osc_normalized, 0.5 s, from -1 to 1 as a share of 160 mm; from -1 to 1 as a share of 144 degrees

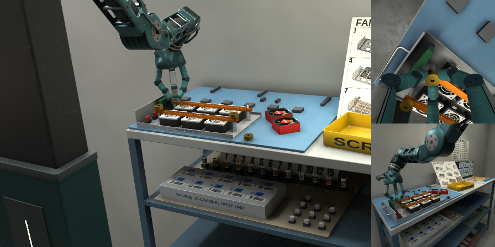R 544 132 950, -2 -2 -100, 16 -99 2, 19, tips 0 -18 152, 15 9 152, -15 9 152. Base. Camera -742 -813 1444, 76 54 -35, 54 -83 -11

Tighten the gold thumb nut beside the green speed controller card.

[-0.007, 0.000, -0.003, -0.002, -0.002, -0.430, 0.94, 0.000, 0.000, 0.000, 0.000, 0.000, 0.000, 0.000, 0.000, 0.006, 0.000, 0.000, 0.000]
